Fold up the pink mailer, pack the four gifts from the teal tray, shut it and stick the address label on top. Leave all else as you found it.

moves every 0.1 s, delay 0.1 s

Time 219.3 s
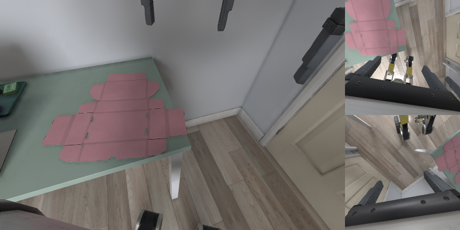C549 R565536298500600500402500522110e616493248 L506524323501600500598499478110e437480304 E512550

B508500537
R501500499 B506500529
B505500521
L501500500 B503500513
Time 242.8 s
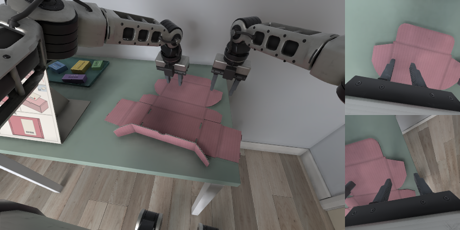C549 R547595362495600502593505465060e576531294 L503599380509597522594500465040e449523321 E512550

hold
hold
hold
R499500499
hold
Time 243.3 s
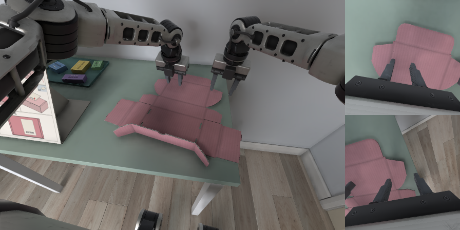C549 R547595362495600502594505465060e576531294 L504599380509597522594500465040e449523321 E512550

hold
hold
R499507501 L499505501
R497514502 L499510501
R496518502 L499512501
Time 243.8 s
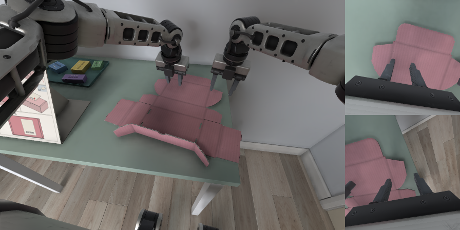C549 R547597362495600502593505465060e574532295 L503600381509597522594500465040e449524321 E512550

R497517502 L498512501
R497516502 L498511501
R495516502 L499511501
R494510503 L499509501
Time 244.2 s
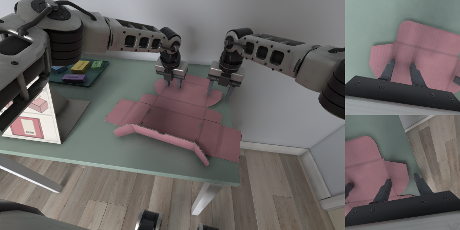C549 R545604363495600502594505465060e570536295 L503604381509597523594500465040e450527321 E512550

R493504504
R492503504
R491502504500499500500
R493500503498499497500
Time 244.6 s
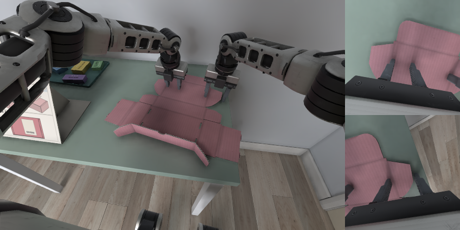C549 R543606364496600502594504465060e565537296 L503605382509597523594500465040e450527322 E512550

R495499503497500493500
R496498503497500491500
R496497502498500492500 L500509500
R495494502500500499500
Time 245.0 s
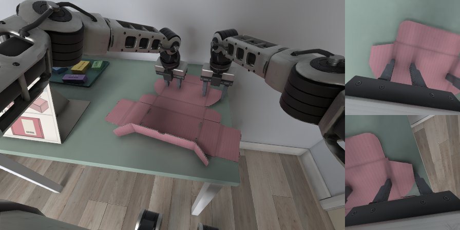C549 R542604365507600498593492465060e551537297 L502605382509597523594500466040e450527322 E512550

R494491502502499506500
R494489502503500511494
R493487502504500514500
R491484503506500517487
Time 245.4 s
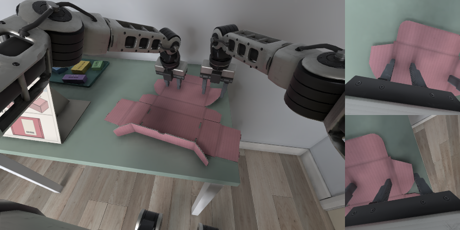C549 R541600365499600500594501465055e564534297 L502605382509597523594500466040e450527322 E512550

R489484503506499518500
R487487504506499519490
R488490504506500519500
R490493504506501518500e524505491
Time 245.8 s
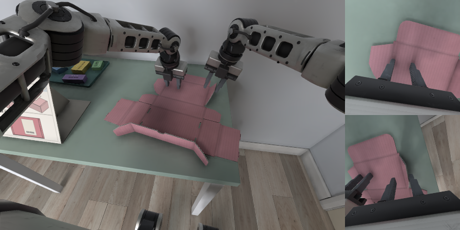C549 R537594366473596510590528467034e578534294 L502604382509597523594500466040e450527322 E512550

R501493500506500516500
R515493495505500513500
R523500493504500512500
R522508494504500511497
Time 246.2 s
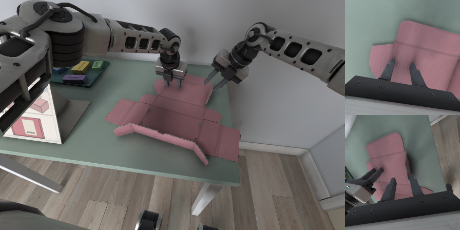C549 R539592365454587518581550470034e591538287 L502605382508597523594500466040e450527322 E512550

R517514495503500510500
R512514497503500509497
R505513499503500507500
R499511501503501505491
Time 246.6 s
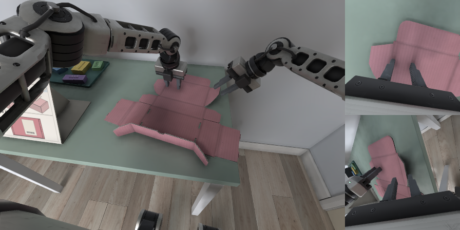C549 R545597363442578522573562473029e597545282 L502605382508597523594500466040e450527322 E512550

R491512504504502505500
R485516506505503506500
R487513505504502505500
R495506503
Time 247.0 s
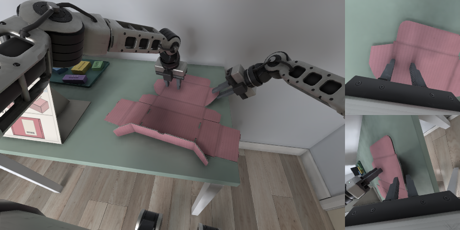C549 R541602364436572529567570475020e596550281 L502605382508597523594500466040e450527322 E512550

R500501502
hold
R501501501500500500480
hold
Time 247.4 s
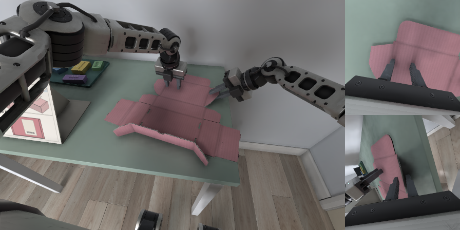C549 R541602365436571530567571476014e596551281 L502605382508597523594500466040e450527322 E512550

hold
R501502500499500500500
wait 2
L501497492
L500486484500500500509
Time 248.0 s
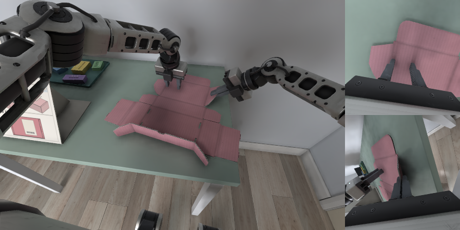C549 R541602365435570530566571476002e596551280 L502605382509597523594500466040e449526322 E512550

L499483477500500500500
L498489469499500500525
R500502500 L497496456
L497498445499500501516e482476495
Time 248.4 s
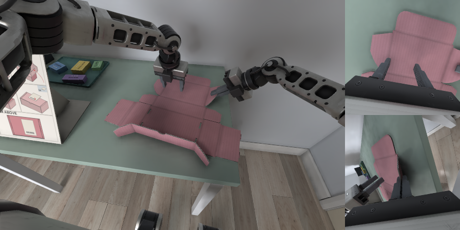C549 R541602365435570530566571476002e596551280 L502600369509597522594500465065e440517320 E512550

L497500440498500501500e486476494
L497500441498500501513
L497501445
L497502452
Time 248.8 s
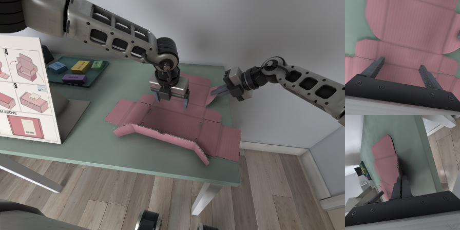C549 R541602365435570530566571476002e596550280 L500599344508597521594500465094e435509318 E512550

L498507466498500500500
L499512480
L500517488
R500501500501500499500 L501517491500500500503e504514504
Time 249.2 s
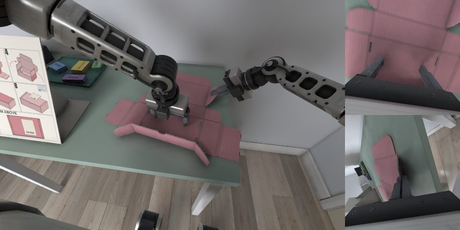C549 R541602365435570530566571476002e596550280 L499602331508598520594500465094e435510319 E512550

R499495499507500498500 L501511495
R498487497515500497500
R498482495519499498500
R498481495519498500500
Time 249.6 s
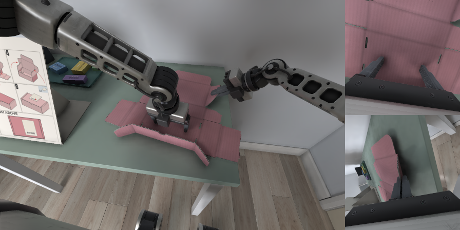C549 R540599364438567540569571486002e603550275 L500605330508598521594500466096e435512319 E512550

R498482494518497501500
R498483493518497502500
R497484493518496503500
R497485492517495504500
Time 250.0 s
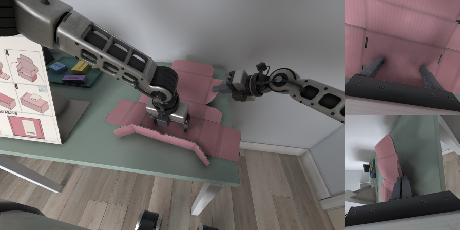C549 R540592361436554555568572509002e609552267 L500605330508598520594500465097e435512319 E512550

R497486492517493505500
R496487491517492505500
R496488491517492504500
R496488490517492504500
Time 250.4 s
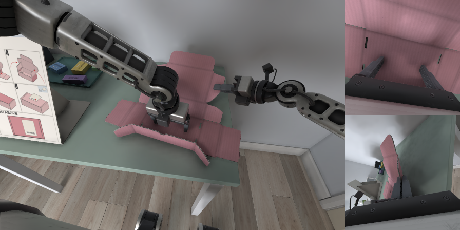C549 R539587358429535561563570533002e610561259 L500605330508598521594500466097e435512319 E512550

R496489490516491504500
R496490490516490504500
R496491490516489504500
R496492490516488503500
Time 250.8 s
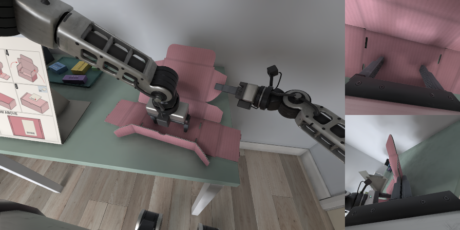C549 R538582353420516558554562557002e605572253 L500605330508598521594500466097e435512319 E512550

R495493490515488503500
R495493489515488502500
R495493489515487501500
R494494489515486501500
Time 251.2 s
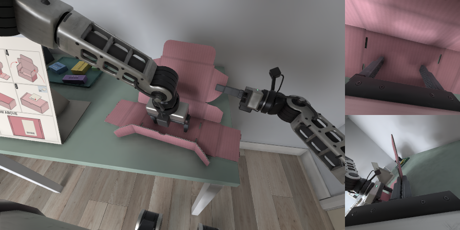C549 R537579349411501546541548577002e600578253 L500605330508598521594500466097e435512319 E512550

R494495489514486500500
R494495489513486500500
R494496489513486499500
R493496489513486498500
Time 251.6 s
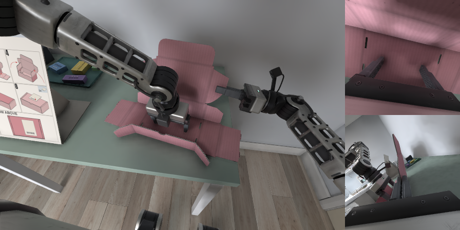C549 R535577344404492528525530592002e595579258 L500605330508598521594500466097e435512319 E512550

R493497488513486497500
R492497488513486497500
R492498488513486496500
R493498489512488496500
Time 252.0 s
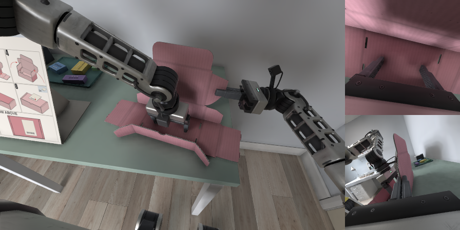C549 R533576340401492508507509599002e593576264 L500605330508598520594500466097e435512319 E512550

R494499492507502497500
R495500494502517499500
R496500495499524500500 L500507498499501501500
R496501496498523500510
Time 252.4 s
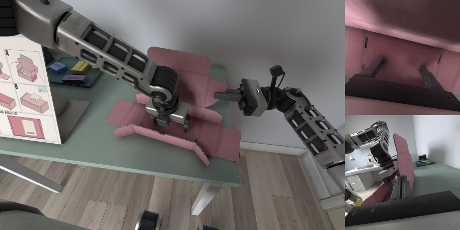C549 R532576336402495518518499598002e597580253 L499605330508598520594500466097e435512319 E512550

R497500497499514500500
R498501499499505500500
hold
R498502501499500499500
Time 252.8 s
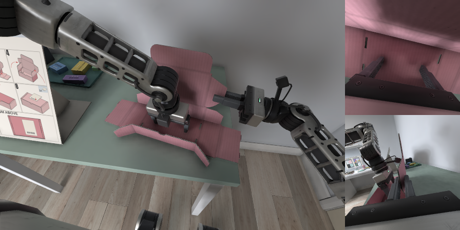C549 R531575335406494535535499594012e599582246 L500605330508598520594500465097e435512319 E512550

R492504502499502498500
R485505504498504497500
R480506505498504496500
R481507505498503494504
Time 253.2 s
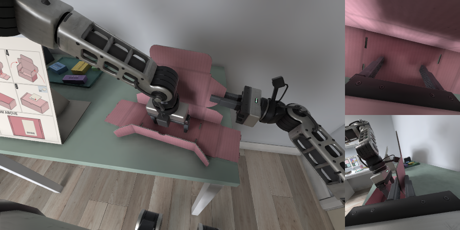C549 R527577337408498539539500592012e598583247 L500605330508598520594500465097e435512319 E512550

R487513503496500490500
R491522501494496487505
R499524501494495485500
R500525500494495484500
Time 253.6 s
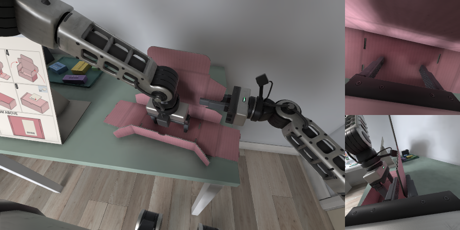C549 R523583338408514537537500593020e601578252 L500605330508598520594500465096e435512319 E512550

R501525500494496484500
R501526500494497484492
R503529501495500486500
R504530501496503489500
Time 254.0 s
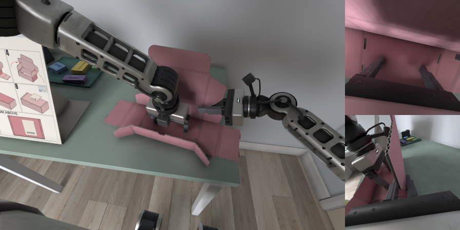C549 R523593338412538530532499595012e603573257 L500605330508598520594500465096e435512319 E512550

R503520500497503494500
R501508500499501498488
hold
hold
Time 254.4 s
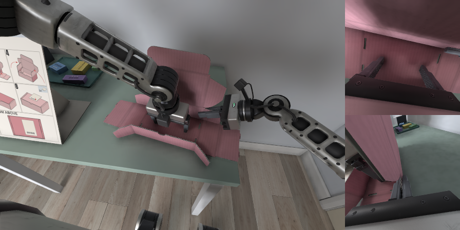C549 R524599338416545531534500594003e603573257 L500605330508598520594500465096e435512319 E512550

hold
L500490500501499500484
R502502500 L502472500503498499474
R513502495500502499500 L514453500507499497500
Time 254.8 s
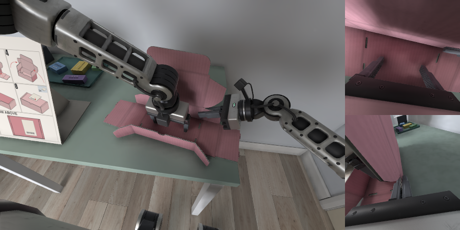C549 R524599338416545531534500594002e603572257 L500600329508597522594500467070e434509318 E512550

R525502490500503499500 L525443497510501497491
R532502487 L533439497511503497500
R533502486500502499500 L535441500511503496500e518467488
R533502486500503499500 L538451509510502496500
